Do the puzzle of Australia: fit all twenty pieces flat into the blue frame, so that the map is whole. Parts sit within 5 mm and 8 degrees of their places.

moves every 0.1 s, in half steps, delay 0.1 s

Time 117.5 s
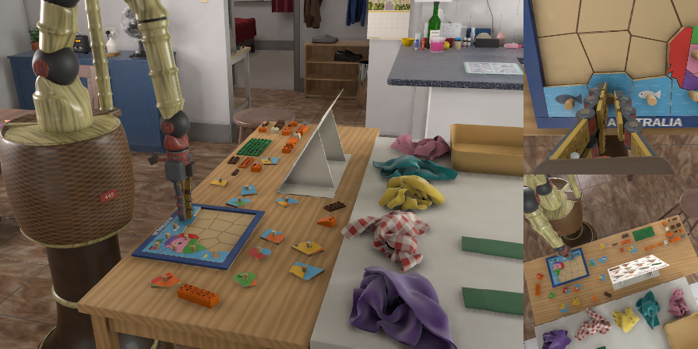C523 R436672591500600500474500404009e412502601

R497498500501500502516
hold
hold
hold
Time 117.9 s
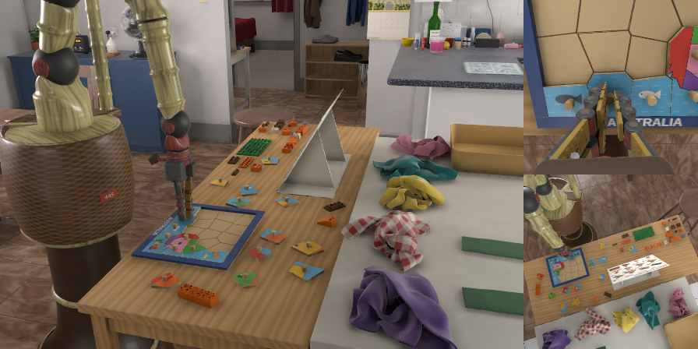C523 R436672591500600500474500404009e413502601

hold
hold
hold
hold
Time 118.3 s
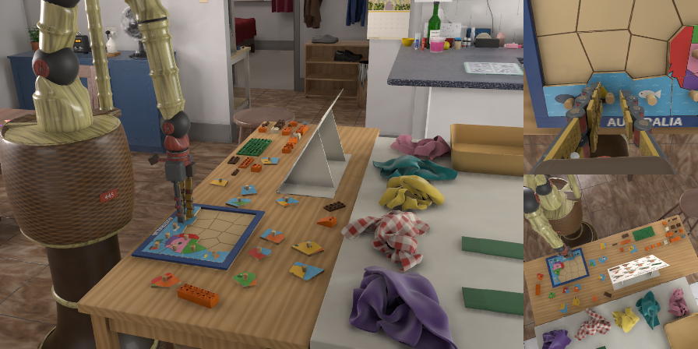C523 R436672591499600500474500404025e413502601

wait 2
R497476500
R498452501
R504426509
R507422524
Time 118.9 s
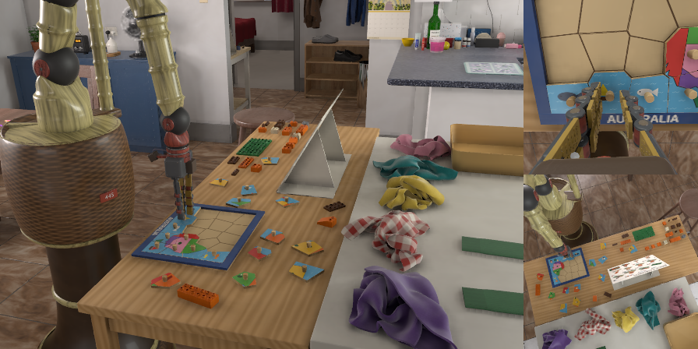C523 R436668591500600500474500404025e410498602

R522438545
R534466566500500500500
R547488591
R558496611
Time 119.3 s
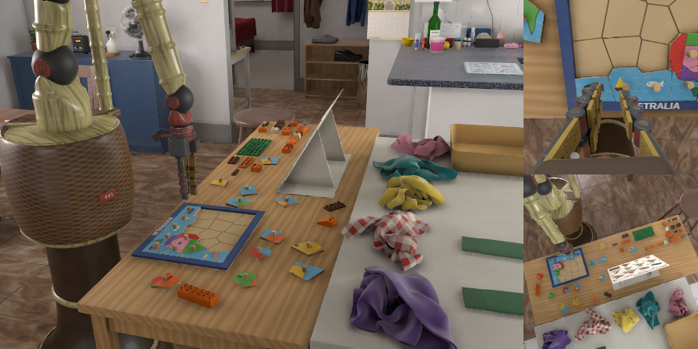C523 R440656599500600499473500404025e405490610

R564498622
R563498627
R564496626
R564498626
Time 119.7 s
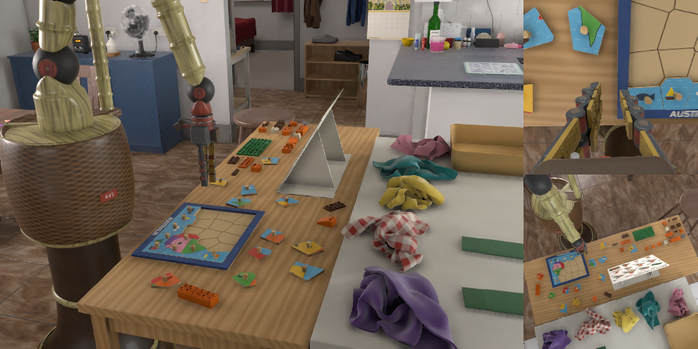C523 R453656623500600499474499404025e411491625

R565498628
R565498628
R565498628
R565498628
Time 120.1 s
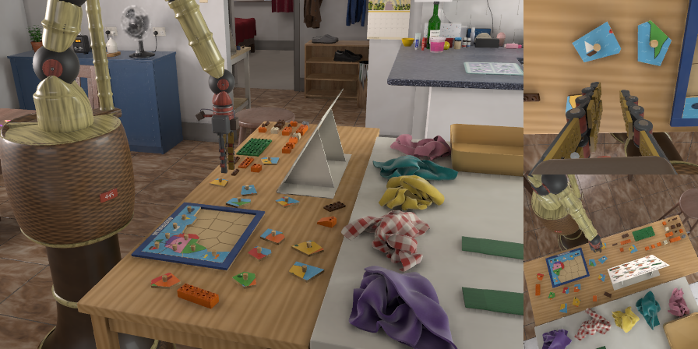C523 R467656649500600499474499404025e416496640

R565498628
R565498628
R564500626
R566502625
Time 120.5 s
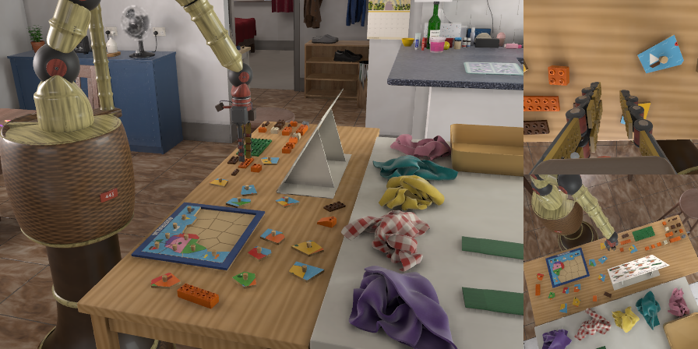C523 R481656674499600499474499404025e421503654

R565510623
R561520618
R553526602
R541528583
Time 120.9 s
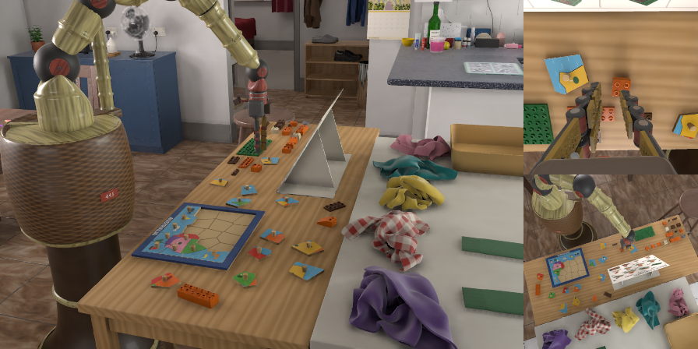C523 R494659700499600499474499404025e427515668

R527522556
R516516533
R505506514
R499500506
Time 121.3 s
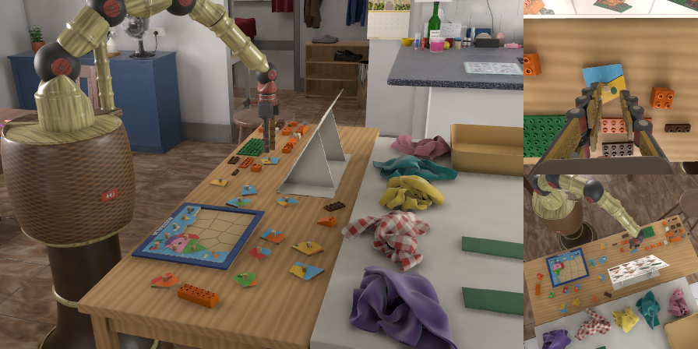C523 R501664713499600499474499404025e431525675

hold
hold
R498516501
R500532500
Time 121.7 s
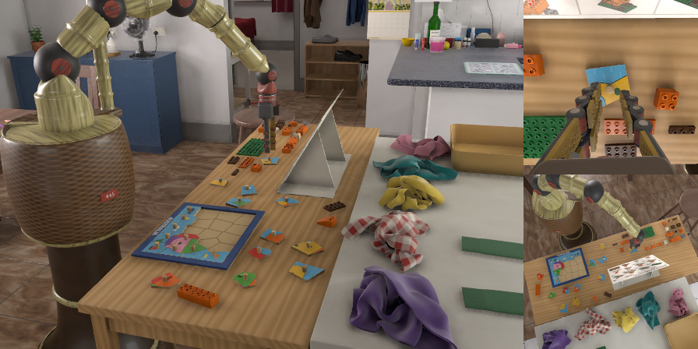C523 R501664713500600500474500404025e431526675

R498542501
R500534500502500499475
R497522500
R497508500
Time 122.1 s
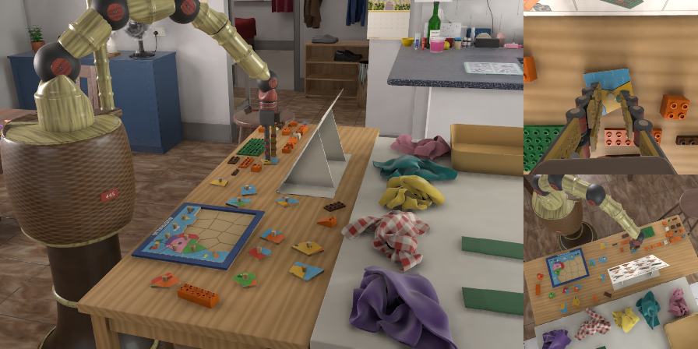C523 R502672714499600500474500404025e433532676

R496498501499500498500
hold
R497496500
hold
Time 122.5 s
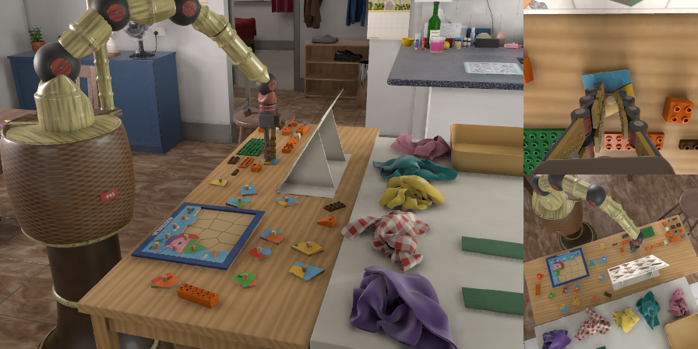C523 R502674714500600500474500404013e433532676

hold
hold
hold
hold
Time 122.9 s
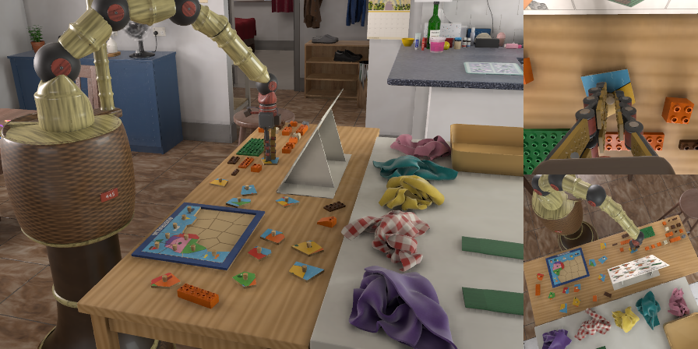C523 R502674714500600500474500404009e433533676

R497472500
R496446498
R493418490500496500500
R486412476500490500500
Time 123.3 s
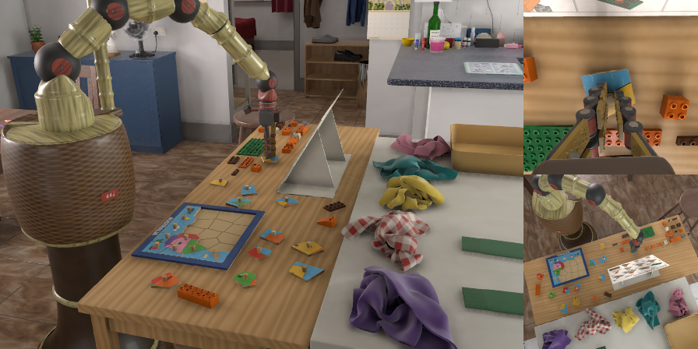C523 R502669714501600500474500404009e432529676

R479430453500478500500
R468460430500468503500
R457488403500462503500
R449494386498460501500
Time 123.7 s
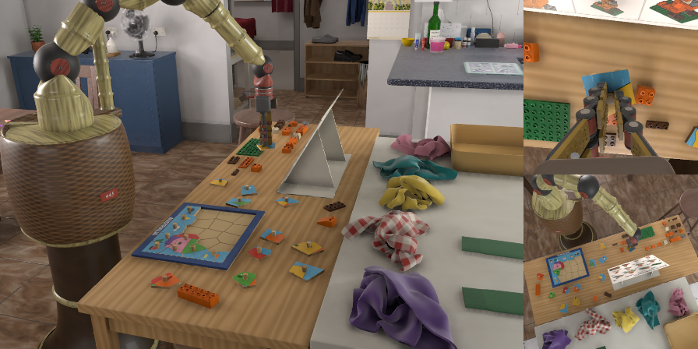C523 R498656705500600500487500401009e428516669

R441496375498458501500
R439494372498458501500
R441496371498458501500
R441498371498456501500
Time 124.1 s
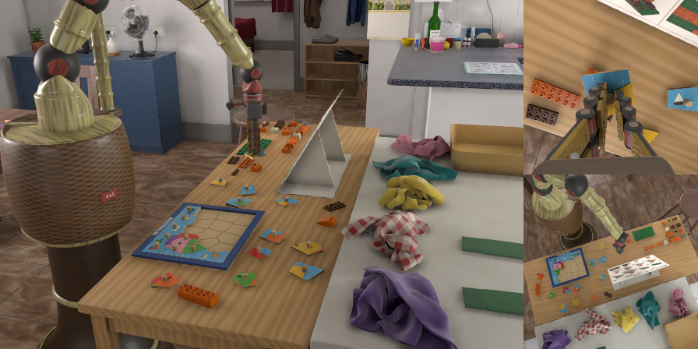C523 R487656681500600501517501401009e424505657

R441498371498456501500
R441496371497458500500
R441496371497458500500
R440496369497458500500
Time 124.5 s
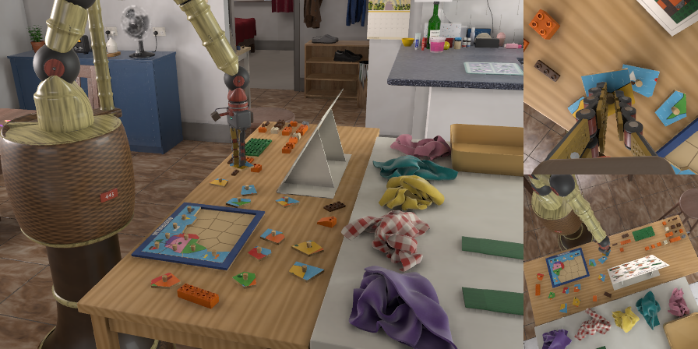C523 R476656654500600501545501411009e419498642

R440500369498456501500
R442502369498456501500
R442514372497458502500
R444524378496458501500
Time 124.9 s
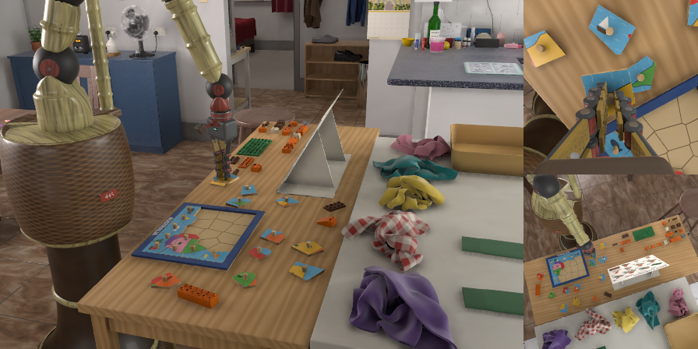C523 R464656628500600502570501429009e415494627

R451532395497460500500
R460534416497464500500
R473528441497474500500
R484520463497482500500
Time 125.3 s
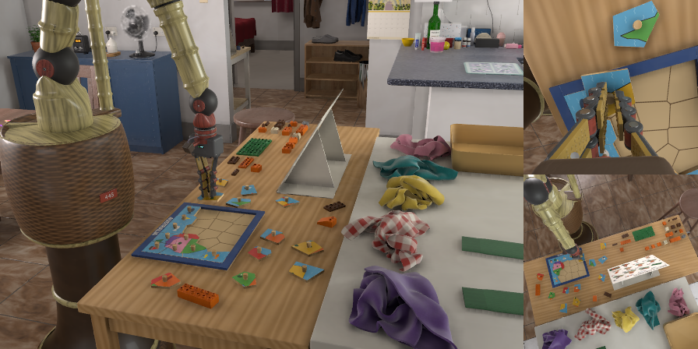C523 R454662606500600501587500451009e414497613

R493508483
hold
hold
hold
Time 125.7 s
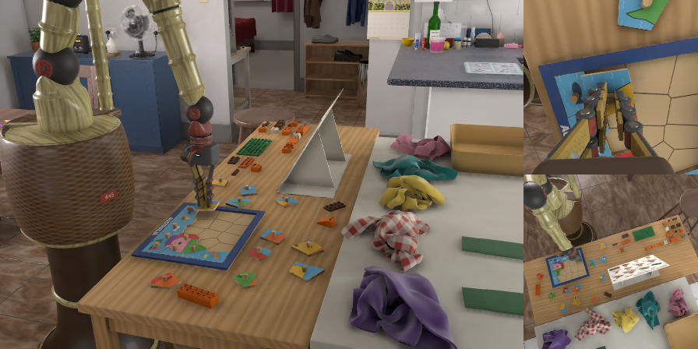C523 R452666601500600500591500458009e415499610

R499508498500498500500
R499516498500496500500
R499520498
R499514498
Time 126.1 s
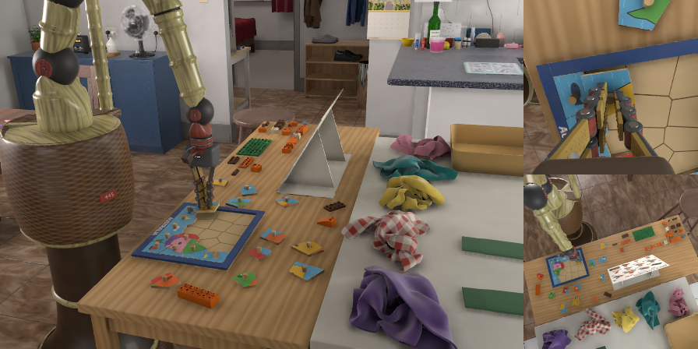C523 R452668601500600500591500459009e417501610

R497512500
R496510501
R497508502
R495504503
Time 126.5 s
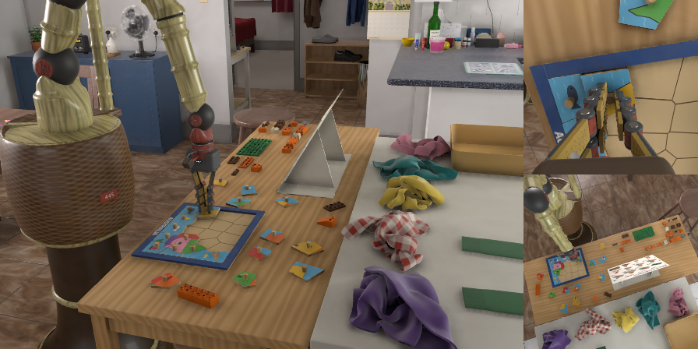C523 R452671601500600500591500460009e418503609

R494502502
R496502501
hold
hold
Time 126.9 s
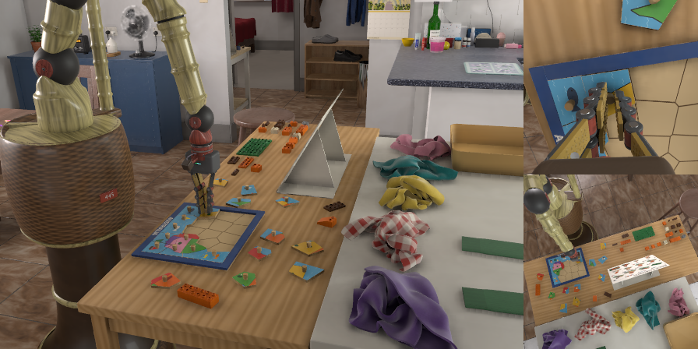C523 R452672601500600500591500460009e419504610

hold
R497496500500500500516
hold
hold
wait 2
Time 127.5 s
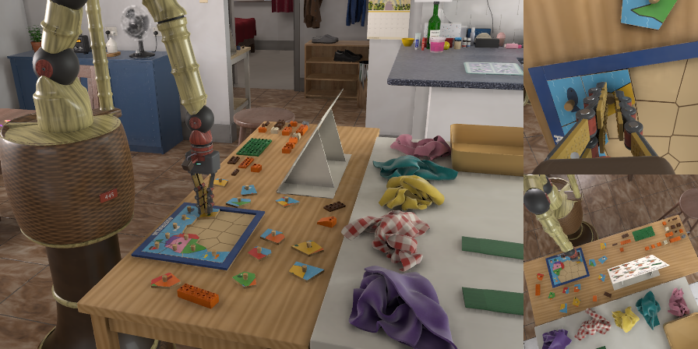C523 R452672601500600500591500460010e419504610

hold
hold
hold
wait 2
R497478500
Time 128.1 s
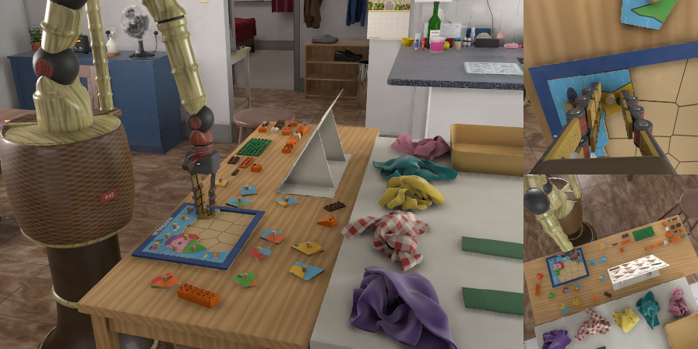C523 R452672601500600500591500460025e419504610

R499458498
R504438492500510500500
R509434481500522500500
R525448463500542500500
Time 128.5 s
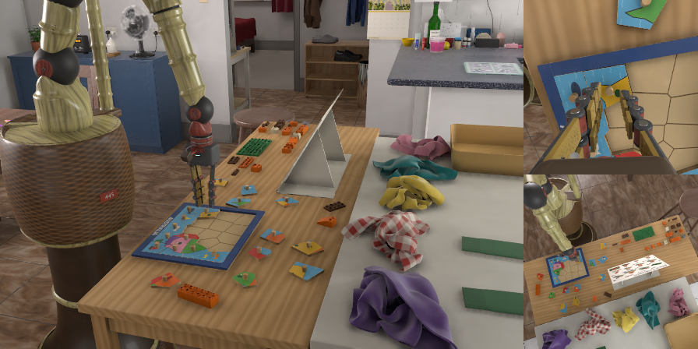C523 R453664600500600500590500456025e415499610

R537472445500562500500
R551490423501576502500
R562496407500584500500
R568496398500586500500
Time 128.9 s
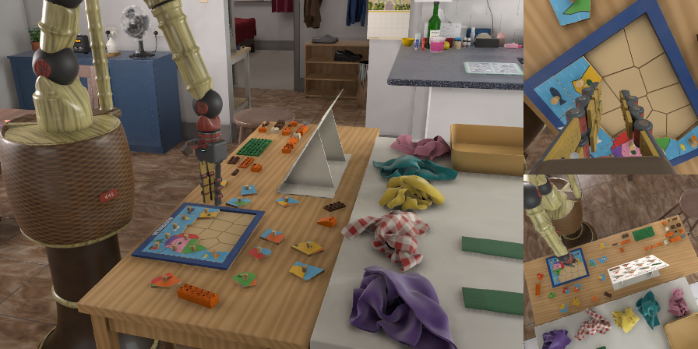C523 R461659588500600500562501421025e414497605

R565496398499586498500
R567496397497586500500
R567500397497586500500
R568506398497586500500
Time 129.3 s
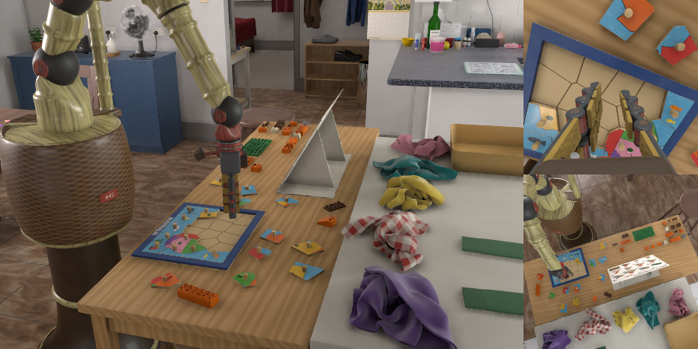C523 R476659567499600501505501400025e419504594

R564512404499586498500
R555516418499582498500
R543516433499572498500
R528512456497554500500
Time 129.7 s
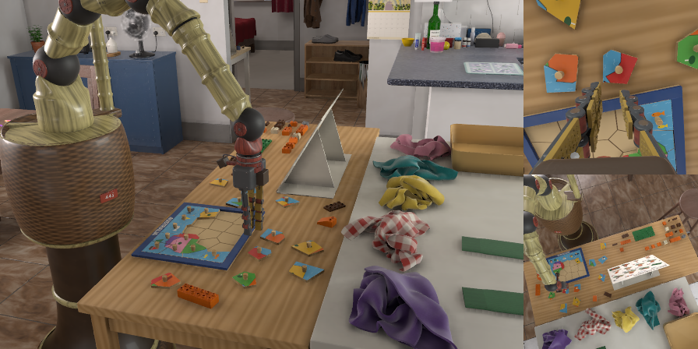C523 R489662548499600501448501414025e426515584

R516506471496534498500
R506502488498516497500
hold
hold
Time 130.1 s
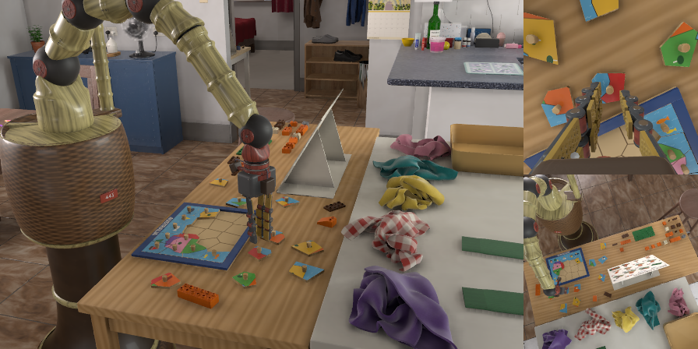C523 R492664543500600500431500428025e428520580

hold
R496516501500500500500
R497534502
R497544502
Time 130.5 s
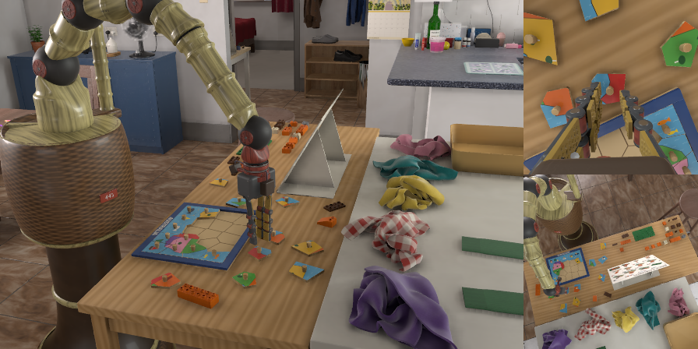C523 R492666543500600500431500428025e428521580

R500534500499500498475
R496520501
R496508501
hold
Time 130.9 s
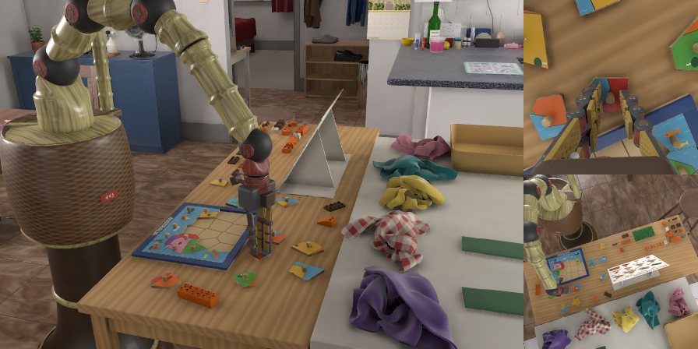C523 R492673543500600500431500428025e430526579

hold
hold
hold
hold
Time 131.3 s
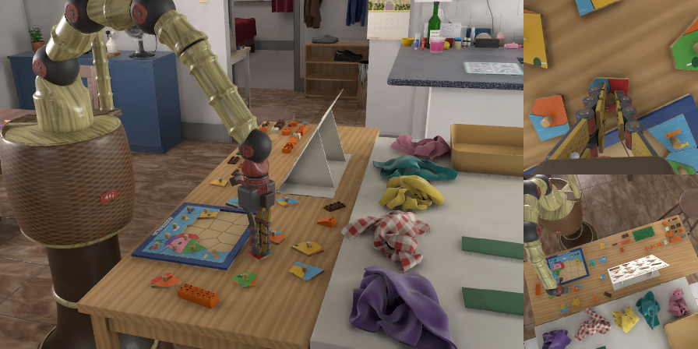C523 R492674543500600500431500428010e430527579

hold
hold
R497476500
R496454501500498500500
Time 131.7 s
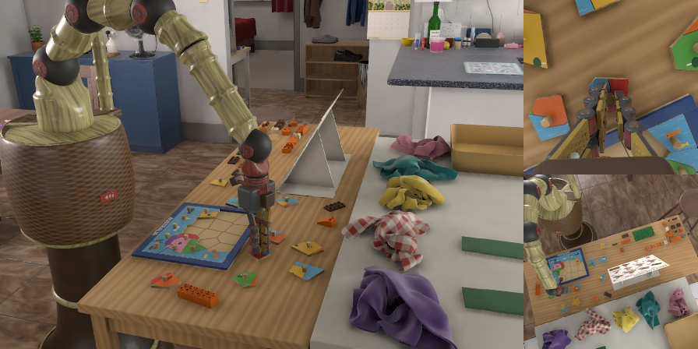C523 R492673543500600500431500428009e430527579

R491430504500490500500
R482426510501478502500
R469442522501456502500
R454468532501436502500
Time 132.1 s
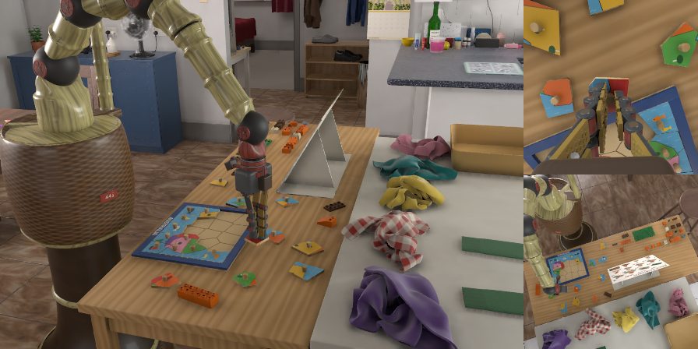C523 R490661544500600500439500421009e427517581

R437488542500422500500
R427492549500416500500
R417496556501412502500
R415496557501410502500
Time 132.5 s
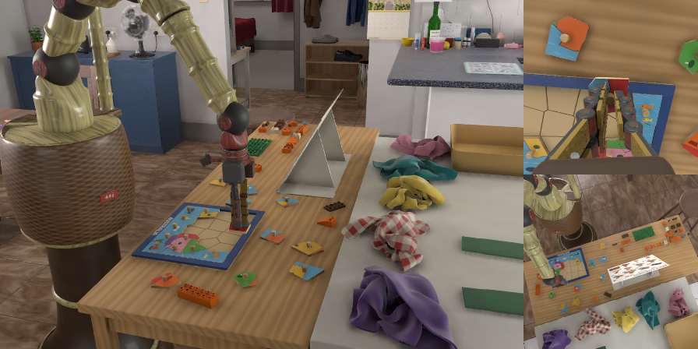C523 R477658553501600499490499401009e420508586

R415498557501410502500
R415502557501412502500
R415510557501412502500
R420516554501412502500
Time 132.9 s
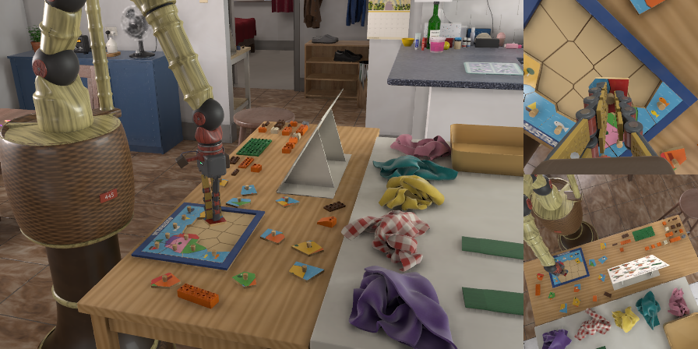C523 R460659565500600500551500414009e414501591

R430522547501416502500
R443522537501426502500
R461518525500444500500
R476512514502464499500
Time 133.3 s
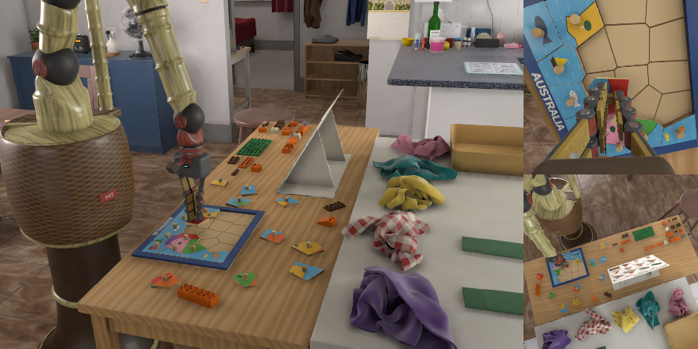C523 R447664574500600500589500454009e410499594

R486506508
R492500503500496500500
hold
hold
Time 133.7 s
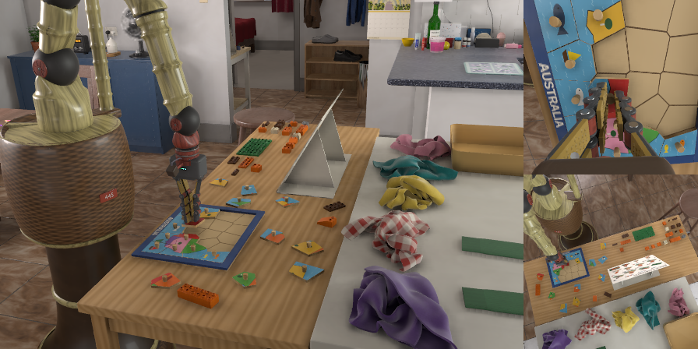C523 R445666576500600500593500464009e410500594

R499510498500498500500
R499522498
R497528500
R497522500
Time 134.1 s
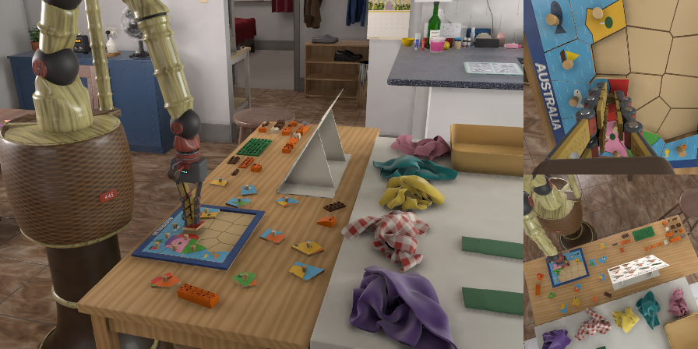C523 R445669576499600500594501465009e412502593

R494512499
R493506497
R494502499
hold
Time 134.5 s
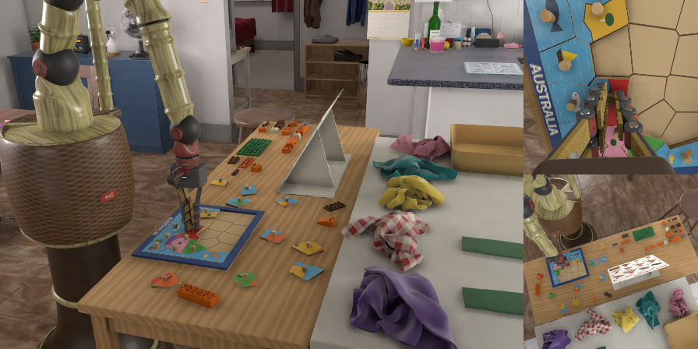C523 R445672575500600500594500465009e413504592

R497498500
R497498500
hold
hold
R497498500500500500516
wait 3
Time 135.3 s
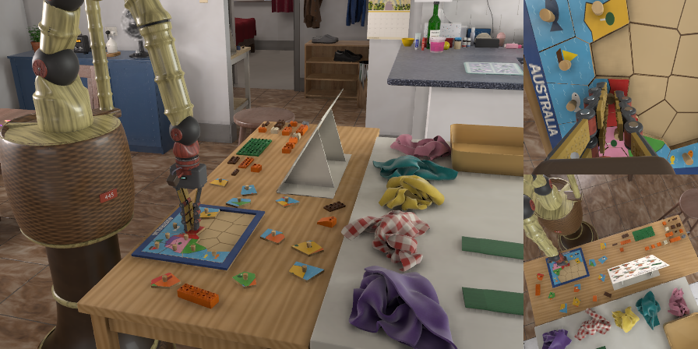C523 R445672575500600500594500465009e414505592

hold
hold
hold
hold
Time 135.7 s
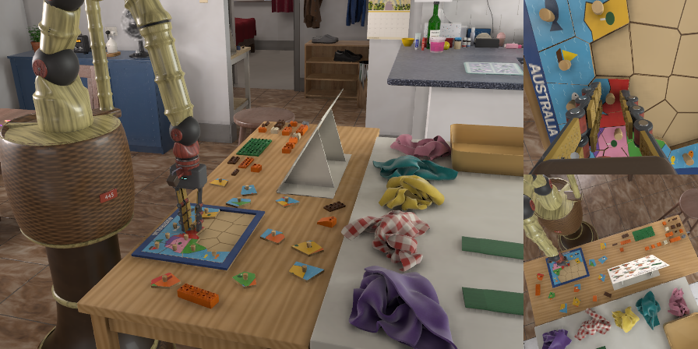C523 R445673575500600500594500465025e414505592

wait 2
R497476500
R498456501
R500434510500508500500
R500432524500516500500
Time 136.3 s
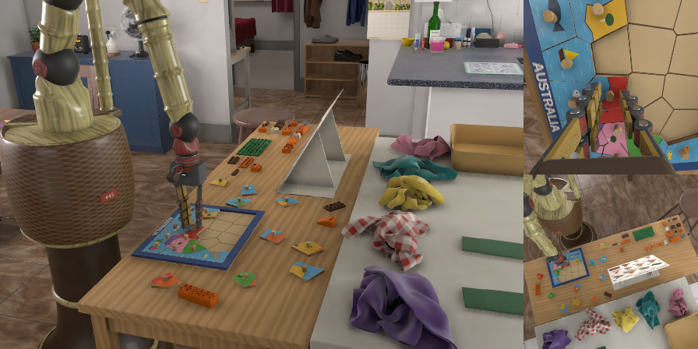C523 R445669575500600500594500465025e412502593

R506446547500532500500
R509470572500546500500
R513488598500556500500
R516496616502562499500
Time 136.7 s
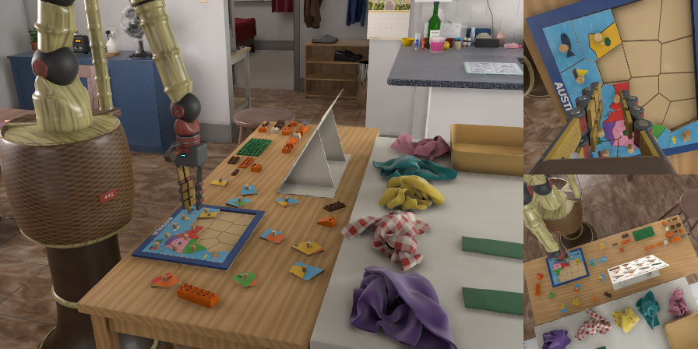C523 R446658584500600499584500446025e407493601

R517498628503564500500
R517498632503566500500
R518498634502566499500
R516498633502564499500
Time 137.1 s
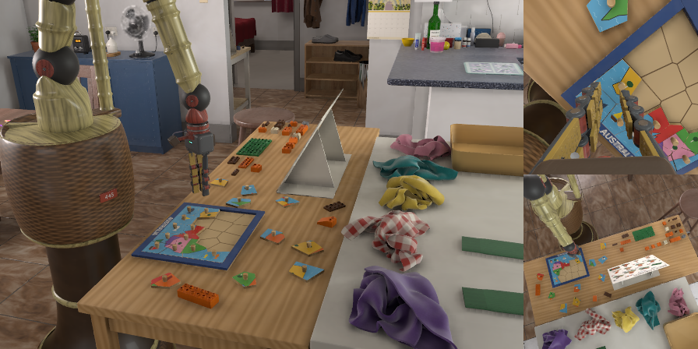C523 R450658609499600499553499415025e410492617

R516498633503564498500
R517500635503564498500
R517508632504566499500
R515514626504564499500
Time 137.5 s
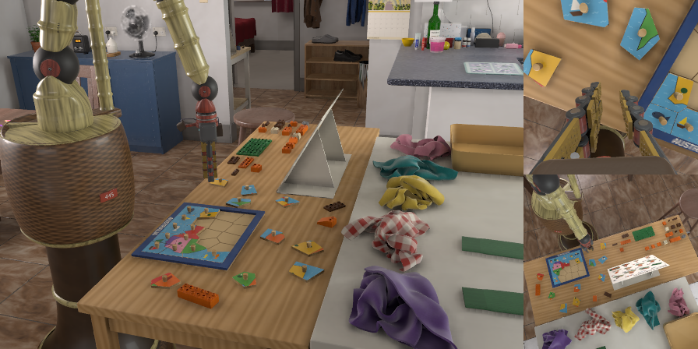C523 R454658636500600498510498401025e412493633

R513520608503560500500
R512520590502554499500
R507516561504542499500
R502512538504526499500
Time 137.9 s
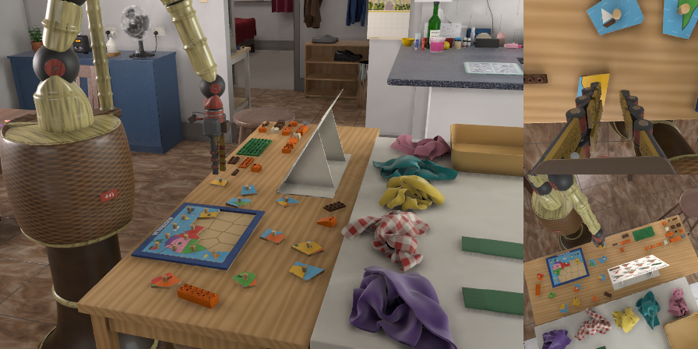C523 R457662659500600498468498405025e415498647

R502504516503512498500
R498500504502504499500
hold
hold
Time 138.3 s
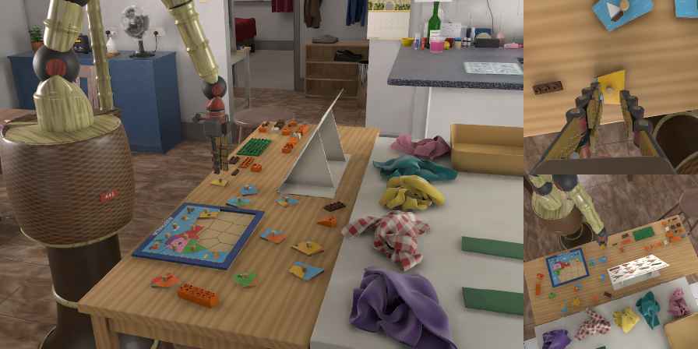C523 R458664664500600500457500410025e416500650

R498516501
R497532502
R497542502
R498534501500500500475
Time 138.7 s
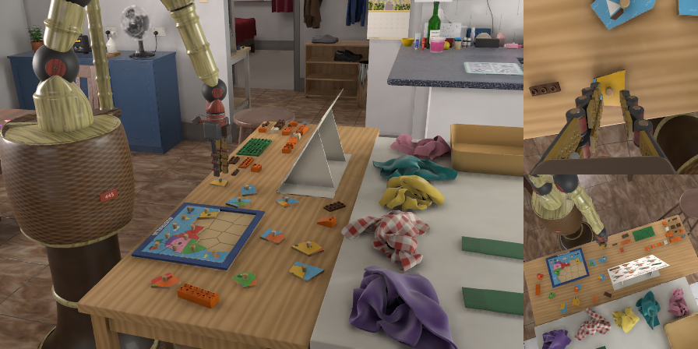C523 R458668664500600500457500410025e418503651

R497522500
R496508498
R497500500
hold
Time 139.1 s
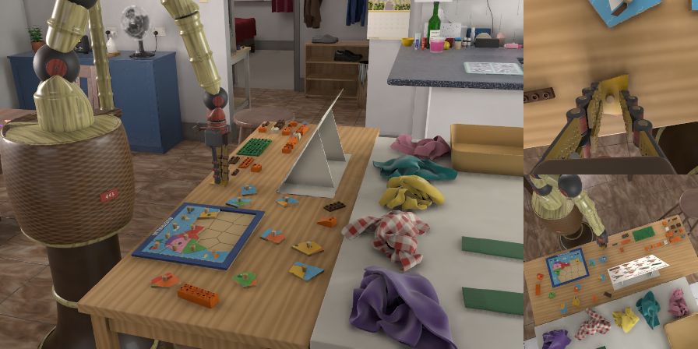C523 R458673664499600500457500410022e420507652

hold
hold
R497474500
R499450498
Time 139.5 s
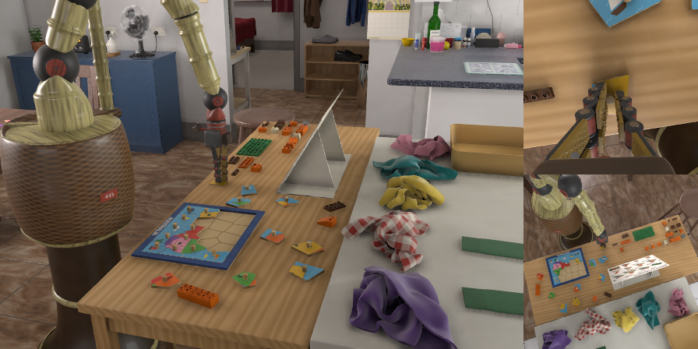C523 R458673664500600500457500410010e420507652

R498428490500492497500
R494424475500480500500
R494440450500458500500
R494466429498440501500
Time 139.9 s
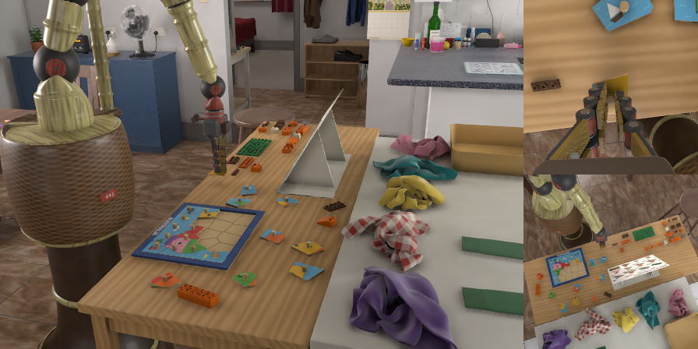C523 R457662662501600500463501407009e414498648

R489488400498428501500
R489494380498422501500
R487498367498418501500
R486498366497418500500
